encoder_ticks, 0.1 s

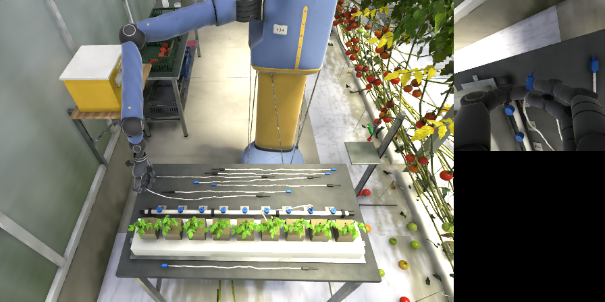R joints 86 64 -116 81 -44 -4 -60, 818 -651 860, 30 -1 -96, -94 20 -29, 3, tips 0 -15 158, 15 15 161, -15 6 160. Torso joints 853. Base. Camera 1507 -84 2056, -63 -13 -77, -15 99 -4
3022,2773,726,2975,1551,2002,1365,3,0,-15,158,15,15,161,-15,6,160,853,0,0,2048

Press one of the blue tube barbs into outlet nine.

3002,2809,752,3024,1613,1950,1429,0,0,-12,157,15,12,159,-15,3,159,857,0,0,2048
